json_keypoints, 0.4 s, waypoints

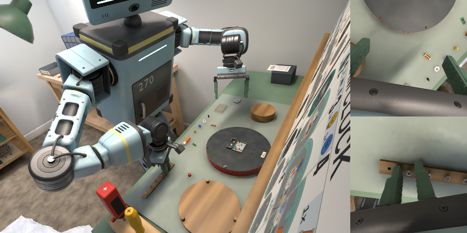R 282 -226 30, -1 0 -100, 38 -93 -1, 20. L 399 130 185, 12 -32 -94, -88 -47 5, 110. Base. Camera 722 -583 651, -56 60 -57, 80 58 -18
{"right": {"points": [283.6, -226.7, 150.3, 274.8, -208.1, 30.4, 289.7, -244.6, 30.2]}, "left": {"points": [385.5, 168.4, 298.0, 342.2, 99.6, 188.6, 456.5, 160.0, 181.9]}, "base": [0.0, 0.0, 0.000]}

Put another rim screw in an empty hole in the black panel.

{"right": {"points": [283.5, -226.5, 149.1, 275.6, -209.7, 29.3, 288.9, -242.6, 29.0]}}
